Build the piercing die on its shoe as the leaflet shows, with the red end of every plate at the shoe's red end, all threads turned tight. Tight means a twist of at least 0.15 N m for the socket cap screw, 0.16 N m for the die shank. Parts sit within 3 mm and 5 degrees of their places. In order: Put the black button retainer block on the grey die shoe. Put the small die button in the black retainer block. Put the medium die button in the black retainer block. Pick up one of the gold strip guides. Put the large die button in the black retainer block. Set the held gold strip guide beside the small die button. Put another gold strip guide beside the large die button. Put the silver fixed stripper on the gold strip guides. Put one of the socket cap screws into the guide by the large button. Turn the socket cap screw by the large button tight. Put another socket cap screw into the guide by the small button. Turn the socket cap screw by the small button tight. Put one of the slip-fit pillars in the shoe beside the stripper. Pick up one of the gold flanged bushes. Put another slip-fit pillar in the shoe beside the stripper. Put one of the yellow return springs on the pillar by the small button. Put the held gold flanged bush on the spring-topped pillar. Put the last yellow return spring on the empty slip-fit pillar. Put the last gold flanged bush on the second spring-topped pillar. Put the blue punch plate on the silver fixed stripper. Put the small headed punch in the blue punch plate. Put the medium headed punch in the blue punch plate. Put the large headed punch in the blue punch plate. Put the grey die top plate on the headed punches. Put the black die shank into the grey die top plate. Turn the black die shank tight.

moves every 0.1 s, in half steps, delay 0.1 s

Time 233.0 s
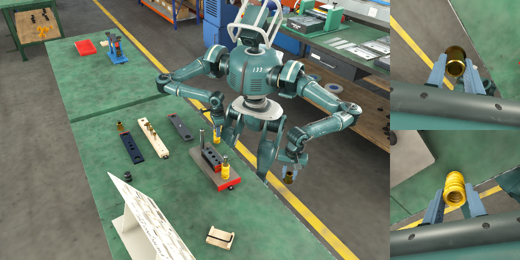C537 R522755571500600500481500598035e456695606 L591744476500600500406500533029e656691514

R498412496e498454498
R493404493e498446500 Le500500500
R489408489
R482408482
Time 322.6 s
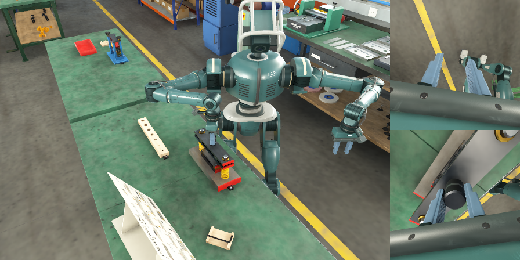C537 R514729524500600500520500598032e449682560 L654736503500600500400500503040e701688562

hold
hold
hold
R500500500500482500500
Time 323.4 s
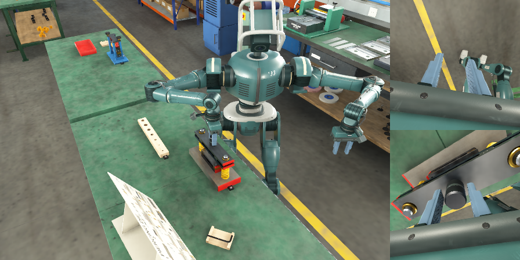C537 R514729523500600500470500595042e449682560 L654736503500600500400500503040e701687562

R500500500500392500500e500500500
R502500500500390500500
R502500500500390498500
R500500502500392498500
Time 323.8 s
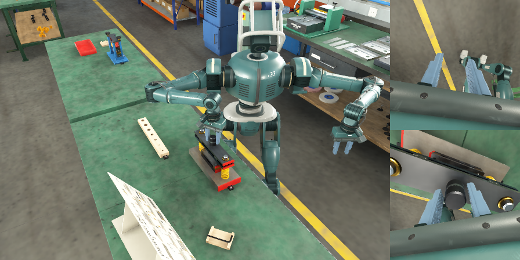C537 R514729523500600500409500542042e449682560 L654736503500600500400500503040e701688562

R498500500500394500500e500500500
R500500500500392500500
R500500500500392500500
R500500500500394500500
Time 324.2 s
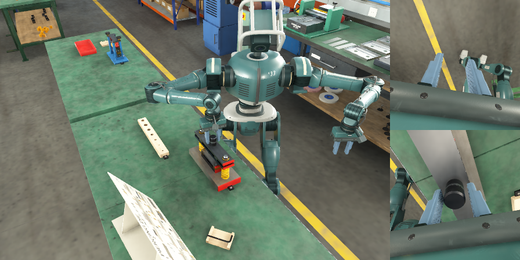C537 R514729524500600500408500462042e449683560 L654736503500600500400500503040e701688562

R500500500500390498500e502500500
R500500500500390498500
R500500500498392500500
R500500500500394500500
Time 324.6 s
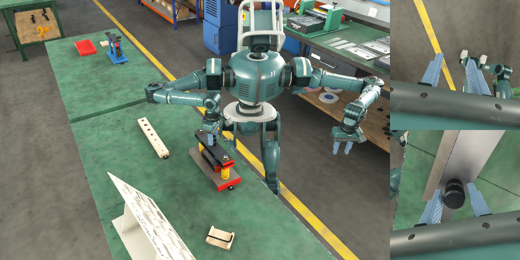C537 R514729524500600500466500406042e449684560 L654736503500600500400500503040e701688562

R500500500500392500500e500500500
R500500500500390498500
R500500500500392498500
R500500500500392500500
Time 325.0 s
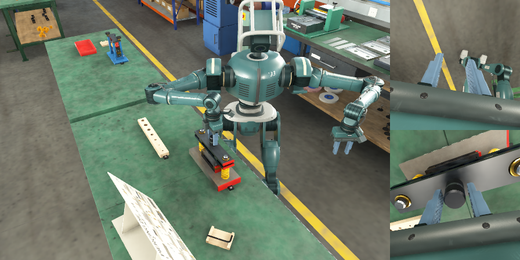C537 R514729524500600500546500411042e449684560 L654736503500600500400500503040e701688562

R500500500500392500500e502496500
R500500500500392500500
R500500500500392500500
R500500500500392500500
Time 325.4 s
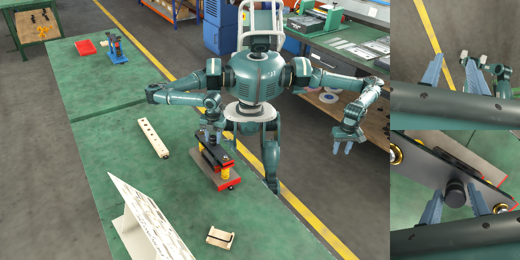C537 R514729524500600500596500474042e449685560 L654736503500600500400500503040e701688562

R500500500500392500500
R500500500500408500460
R500500500500452500500
hold
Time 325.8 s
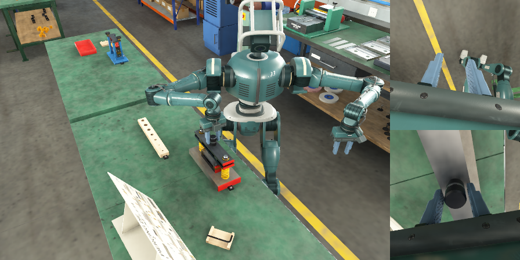C537 R514729524500600500590500544035e449686560 L654736503500600500400500503040e701688562

hold
R498500500500500500500
hold
R498500500500518500500
R498500500500560500500e498494502
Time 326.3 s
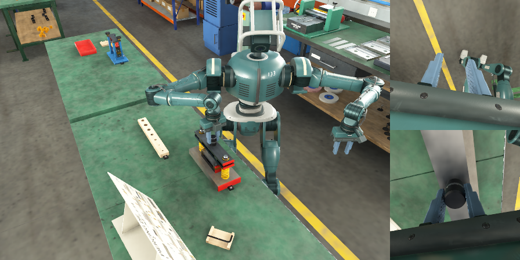C537 R514729524500600500590500544031e449686559 L654736503500600500400500503040e701688562

R498500500500594500500
R498500500500606500500
R498500500500610500500
R498500500500610500500e498494500
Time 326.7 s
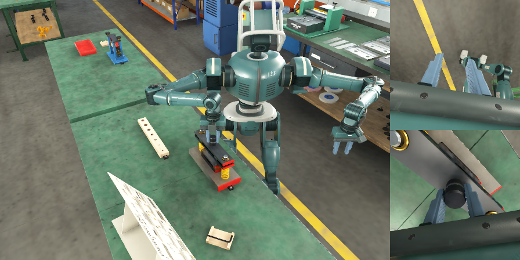C537 R514729524500600500594500466031e449686560 L654736503500600500400500503040e701687562

R498500500500610500500
R498500500500608500500
R498500500500608500500
R500500500500610500500e500492500 Le502500500
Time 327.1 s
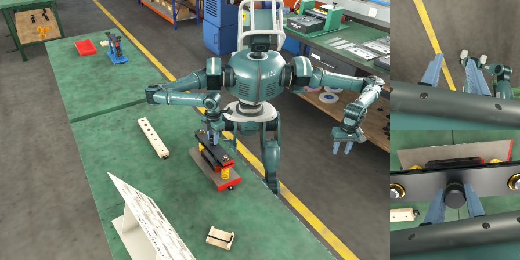C537 R514729524500600500549500413031e449685560 L654736503500600500400500503040e701687562

R500500500502612500500
R500500498502610500500
R500500498502608500500
R500500498502610500500
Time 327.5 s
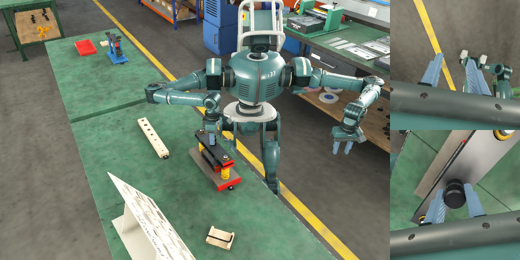C537 R514729524500600499468500405031e449684560 L654736503500600500400500503040e701687562

R500500498502610500500e500494500
R500500498502610500500 Le500506502
R500500498502610500500
R500500498502608500500
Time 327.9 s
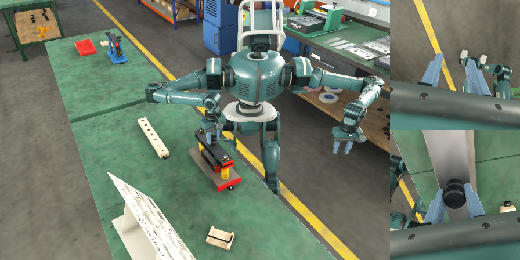C537 R514729524500600499405500470031e449684560 L654736503500600500400500503040e701688562

R500500498502608500500e500494500
R500500498502608500500
R500500498502610500500
R498500498502608500500
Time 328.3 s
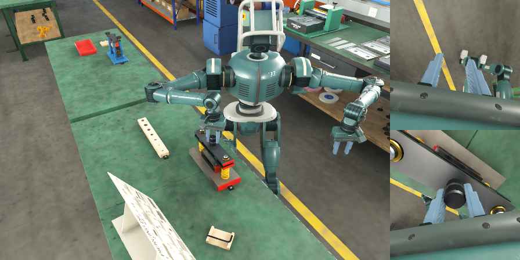C537 R514729524500600500413500550031e449683560 L654736503500600500400500503040e701688562

R498500498502608500500e502490500
R500500498500610500500
R500500498500608500500
R498500498500608500500
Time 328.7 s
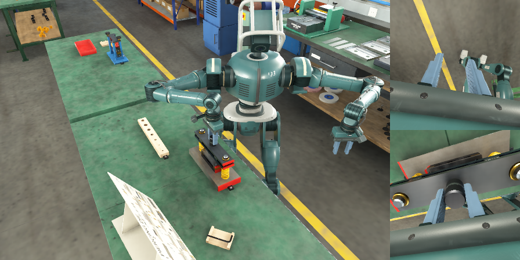C537 R514729524500600500468500595031e449682560 L654736503500600500400500503040e701688562

R498500498500592500500
R498500498500548500500
R498500498500514500500
hold
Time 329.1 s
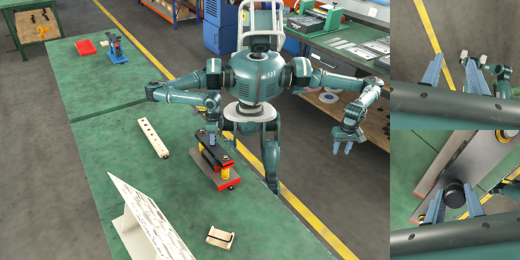C537 R514729524500600500520500598031e449682560 L654736503500600500400500503040e701688562

hold
R498500498500500500510
hold
hold
hold
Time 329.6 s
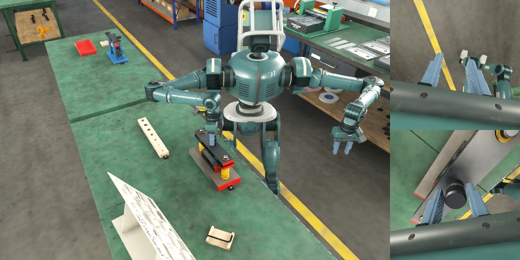C537 R514730523500600500520500598041e449682560 L654736503500600500400500503040e701688562

R500500502500482500500
R500498502500440500500
R500498500500406498500e500496502
R502500500502394498500
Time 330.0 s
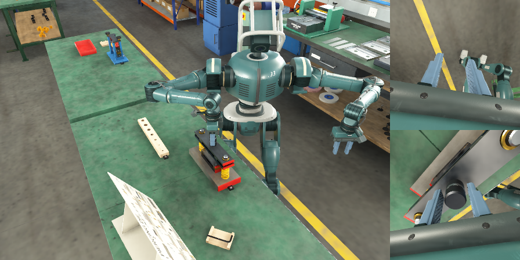C537 R514729524500600500490500600041e449682561 L654736503500600500400500503040e701688562

R500500500500390500500
R500500500500390500500
R500500500500392500500
R500500500500392498500
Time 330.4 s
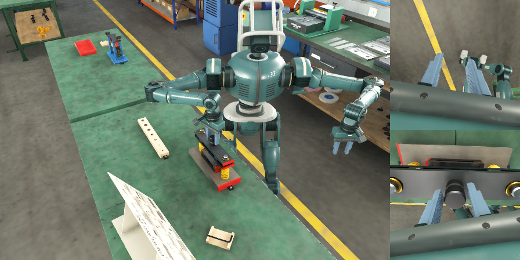C537 R514729524500600500426500568041e449682560 L654736503500600500400500503040e701688562

R500500500498392498500e500500502
R500500500498392500500
R500500500500392500500
R500500500500390500500
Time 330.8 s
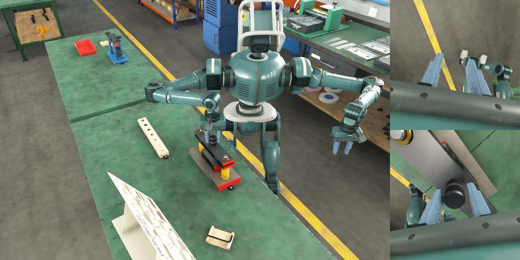C537 R514729524500600500400500492041e449683560 L654736503500600500400500503040e701688562

R500500500500390500500e500496500
R500500500500394498500
R500500500500392498500
R500500500500392500500
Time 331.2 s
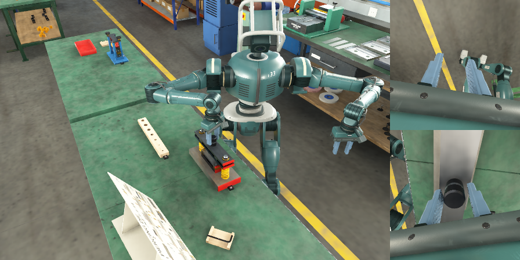C537 R514729523500600500438500421041e449683560 L654736503500600500400500503040e701688562

R500500500500390500500
R500500500500392500500
R500500500500394498500e502498500
R500500500500392498500
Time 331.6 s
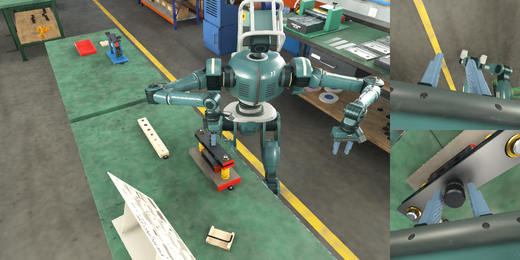C537 R514729524500600500517500401041e449685560 L654736503500600500400500503040e701688562

R500500500498392498500
R500500500498392500500
R500500500500392500500
R500500500500392500500e500500496
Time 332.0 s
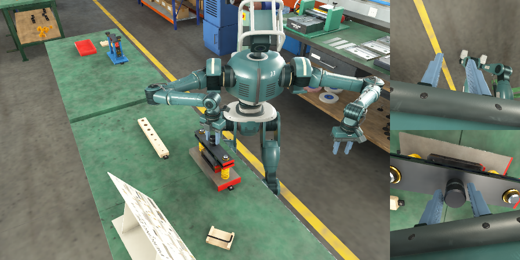C537 R514729524500600500584500445041e449685560 L654736503500600500400500503040e701688562

R500500500500392500500
R500500500500392500500
R500500500500408500460
R500500500500450500500
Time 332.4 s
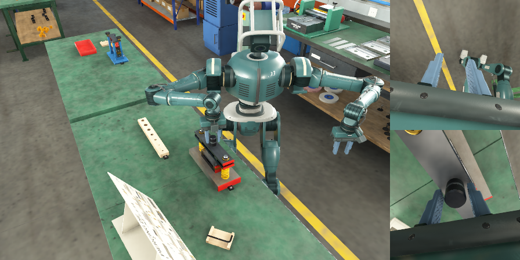C537 R514729524500600500594500533041e449686560 L654736503500600500400500503040e701688562

hold
hold
hold
hold
R498500500500518500500e498494502
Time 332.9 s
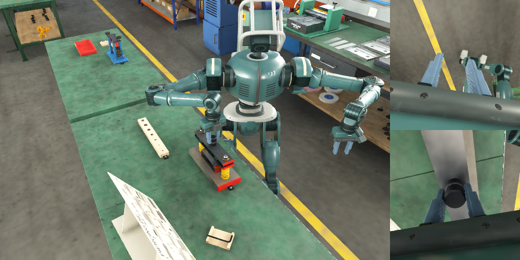C537 R514729524500600500589500545031e449687559 L654736503500600500400500503040e701688562

R498500500500560500500
R498500500500594500500
R498500500500608500500
R498500500500610500500e498494500
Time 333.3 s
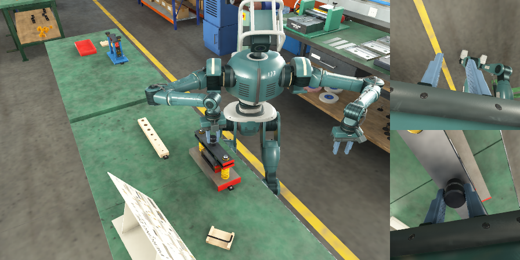C537 R514729524500600500600500497031e449686560 L654736503500600500400500503040e701688562

R498500500500610500500
R498500500502610500500
R500500500502610500500
R500500500502610502500e500492500 Le500502500
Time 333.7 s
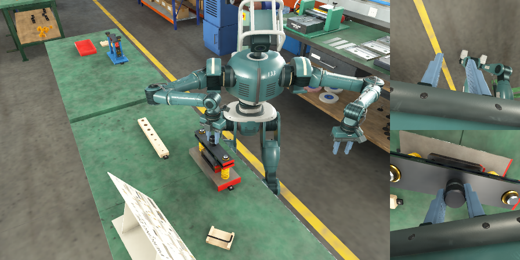C537 R514729524500600500565499424031e449685560 L654736503500600500400500503040e701688562

R500500500502608500500
R500500500502608500500
R500500500502608500500
R500500500502610500500
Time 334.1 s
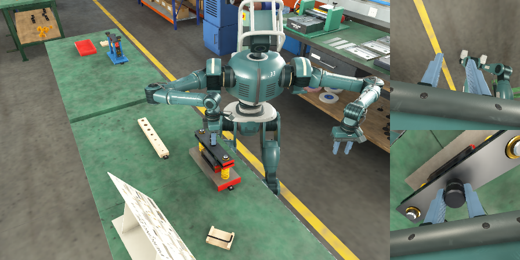C537 R514729524500600499488499401031e449684560 L654736503500600500400500503040e701688562

R500500498502608500500e500494500
R500500498502608500500
R500500498502610500500
R500500498502608500500
